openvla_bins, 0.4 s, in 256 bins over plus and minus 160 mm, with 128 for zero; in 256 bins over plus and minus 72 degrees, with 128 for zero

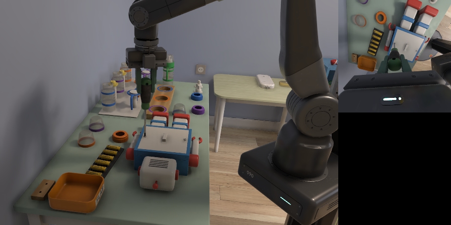R -71 -73 889, -5 89 45, 96 -9 28, 31. Base. Camera 585, 4 -89 -45

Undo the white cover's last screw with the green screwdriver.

129 127 129 131 59 94 49 128 128 128
